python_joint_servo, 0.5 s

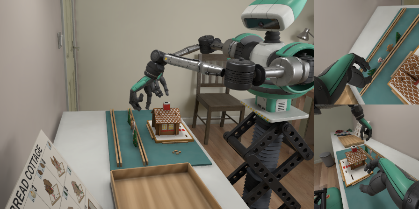R joints 103 74 -115 92 152 -56 -43, 451 -254 960, -34 51 -79, 74 66 11, 44, tips 15 17 124, 23 76 125, 6 76 125, -10 40 66, -22 40 59. L joints 94 19 -87 72 69 -75 35, 605 30 989, -17 16 -97, -93 29 21, 19, tips 15 -30 124, 24 -64 125, 6 -64 125, -10 -40 66, -21 -39 60. Torso joints 274. Base. Camera 788 1154 1387, -20 -93 -32, -98 20 5
right.servo_j([1.794, 1.298, -2.011, 1.611, 2.650, -0.976, -0.749])
right.gripper.move(0.044)
right.move_thumb(0.015, 0.017, 0.124)
right.move_index(0.023, 0.076, 0.125)
right.move_middle(0.006, 0.076, 0.125)
right.move_ring(-0.010, 0.040, 0.066)
right.move_little(-0.022, 0.040, 0.059)
left.servo_j([1.644, 0.324, -1.515, 1.248, 1.205, -1.311, 0.616])
left.gripper.move(0.019)
left.move_thumb(0.015, -0.030, 0.124)
left.move_index(0.024, -0.064, 0.125)
left.move_middle(0.006, -0.064, 0.125)
left.move_ring(-0.010, -0.040, 0.066)
left.move_little(-0.021, -0.039, 0.060)
torso.move(0.274)
base.move(0.000, 0.000, 0.000)

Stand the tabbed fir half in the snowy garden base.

right.servo_j([1.793, 1.298, -2.011, 1.610, 2.651, -0.976, -0.750])
right.move_thumb(0.015, 0.018, 0.124)
right.move_index(0.023, 0.075, 0.125)
right.move_little(-0.021, 0.040, 0.059)
left.servo_j([1.594, 0.263, -1.627, 1.203, 0.929, -1.325, 1.028])
left.move_index(0.023, -0.063, 0.125)
left.move_ring(-0.011, -0.040, 0.066)
left.move_little(-0.021, -0.038, 0.059)
